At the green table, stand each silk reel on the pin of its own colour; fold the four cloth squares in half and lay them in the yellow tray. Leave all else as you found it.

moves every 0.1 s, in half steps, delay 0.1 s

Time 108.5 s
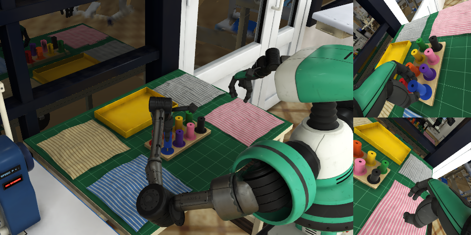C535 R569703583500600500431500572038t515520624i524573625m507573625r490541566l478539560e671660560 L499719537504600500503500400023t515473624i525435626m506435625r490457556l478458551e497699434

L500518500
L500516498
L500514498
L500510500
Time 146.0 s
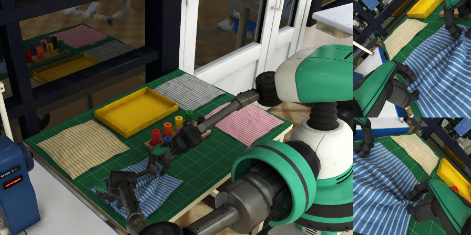C535 R495737509498600498417500556005t515539622i523559624m507559624r490543556l478542551e586671544 L461737471502600502555501416022t516469623i524431625m506431624r490458558l478459553e501667373

Lt500501501
Li500501500r500500501l501501501
Lt500502501r500501503l501501502
Lt500501500r500501503l501501503
Lt500497499i500503500m500503500l500501501
Lt500495499i499504500r499499499l500500499
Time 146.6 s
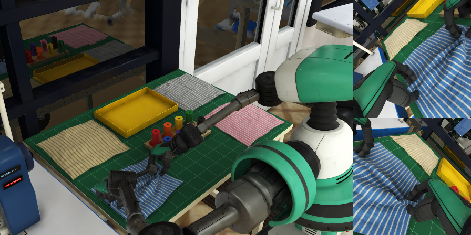C535 R495737509498600498417500556005t515539622i523559624m507559624r490543556l478542551e586671544 L461737471502600502555501416023t516470624i524431625m506432624r490459560l479459554e501667373

Lr499499498l500499498
Lt500496499m500503499r500499497l500499498
Li500504499l500499498
Lm500502500r500499498
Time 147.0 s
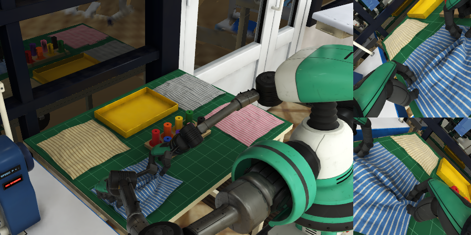C535 R495737509498600498417500556005t515539622i523559624m507559624r490543556l478542551e586671544 L461737471502600502555501416016t516465623i523433625m507435624r490458558l478459552e501667373

hold
Lt500499500
Lm500502500
Lt500498500i500502500
Li500503500
hold
Lt500499500m500502500
Lt500499500i499503500
Lt500498500
